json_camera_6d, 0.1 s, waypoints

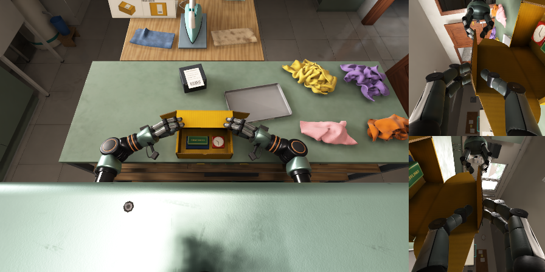R 86 -39 640, -91 -40 11, -1 -25 -97, 16, tips 0 -16 146, 12 19 147, -12 16 147. L -88 -40 640, 92 -38 10, 0 25 97, 16, tips 0 16 145, 12 -19 147, -12 -16 147. Base. Head 0 66. Camera 1627, 0 -41 -91
{"right": {"position": [0.086, -0.039, 0.640], "rotation": [-0.417, 0.882, -0.222, -0.008, -0.248, -0.969], "gripper": 0.016, "thumb": [0.000, -0.016, 0.146], "index": [0.012, 0.019, 0.147], "middle": [-0.012, 0.016, 0.147]}, "left": {"position": [-0.088, -0.040, 0.640], "rotation": [0.397, 0.888, -0.230, 0.000, 0.250, 0.968], "gripper": 0.016, "thumb": [0.000, 0.016, 0.145], "index": [0.012, -0.019, 0.147], "middle": [-0.012, -0.016, 0.147]}, "base": [0.000, 0.000, 0.000], "head": [0.002, 1.150]}

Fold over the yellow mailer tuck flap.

{"right": {"position": [0.090, -0.047, 0.627], "rotation": [-0.411, 0.813, -0.413, 0.001, -0.452, -0.892], "gripper": 0.040, "thumb": [0.000, -0.029, 0.146], "index": [0.012, 0.030, 0.147], "middle": [-0.012, 0.028, 0.147]}, "left": {"position": [-0.093, -0.049, 0.628], "rotation": [0.396, 0.822, -0.410, -0.001, 0.447, 0.895], "gripper": 0.041, "thumb": [0.000, 0.029, 0.145], "index": [0.012, -0.031, 0.146], "middle": [-0.012, -0.028, 0.147]}, "base": [0.000, 0.000, 0.000], "head": [0.004, 1.150]}
